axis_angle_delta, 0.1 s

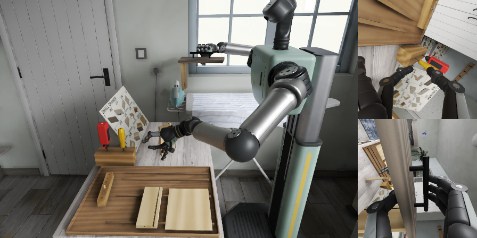R 377 -342 457, 28 96 -1, 2 1 100, 47, tips 0 -35 145, 23 30 146, 0 30 146, -23 30 146. L 639 135 140, 88 -9 -48, 48 30 82, 29, tips 0 30 145, 23 -102 129, 0 -17 147, -23 -102 129. Base. Camera 453 1106 725, 4 -91 -42, -100 -4 -2

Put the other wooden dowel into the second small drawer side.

right position: 0.0 0.0 0.1; rotation: 0.03 -1.00 0.05 0.3; gripper: 3.3; thumb: 0.0 3.8 -1.5; index: 0.0 -1.9 -0.5; middle: 0.0 -1.9 -0.6; ring: 0.0 -1.8 -0.5
left position: 1.3 1.2 -0.3; rotation: 0.95 0.28 0.09 9.3; gripper: 1.7; thumb: 0.0 -0.9 0.0; index: 0.0 0.0 0.0; middle: 0.0 0.4 -0.1; ring: 0.0 0.0 0.0
base: 0.0 0.0 0.0
